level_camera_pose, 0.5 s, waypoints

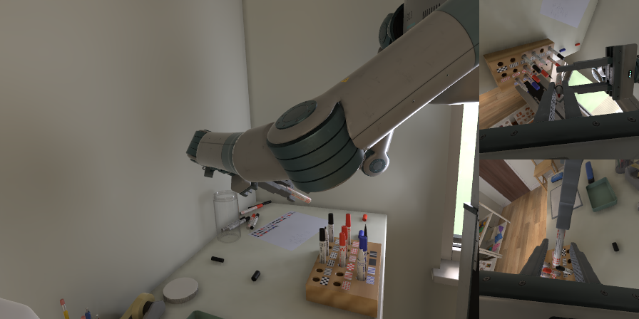R 144 273 783, -7 61 -79, -66 56 50, 46. L 104 250 757, 75 56 37, 7 -61 79, 15. Base. Camera 530, -2 21 98, 100 8 0
R536568446493561421434556550046 L526563439575556537507439579015 B500500500

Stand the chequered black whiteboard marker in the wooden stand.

R533571460480564426452559564046 L531562438570567523535439571010
